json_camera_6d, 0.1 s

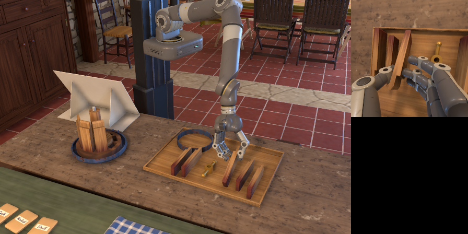R 223 155 1478, 5 98 17, -89 -3 46, 12, tips 0 -43 176, 30 4 174, 0 -8 166, -30 4 174. Base. Camera 957, -2 -87 -49
{"arm": {"position": [0.223, 0.155, 1.478], "rotation": [-0.462, 0.172, -0.870, -0.886, -0.034, 0.463], "gripper": 0.012, "thumb": [0.000, -0.043, 0.176], "index": [0.030, 0.004, 0.174], "middle": [0.000, -0.008, 0.166], "ring": [-0.030, 0.004, 0.174]}, "base": [0.000, 0.000, 0.000]}

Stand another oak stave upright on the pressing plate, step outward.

{"arm": {"position": [0.216, 0.133, 1.452], "rotation": [-0.462, 0.179, -0.868, -0.885, -0.034, 0.464], "gripper": 0.000, "thumb": [0.000, -0.037, 0.175], "index": [0.030, 0.005, 0.175], "middle": [0.000, -0.013, 0.162], "ring": [-0.030, 0.003, 0.174]}, "base": [0.000, 0.000, 0.000]}
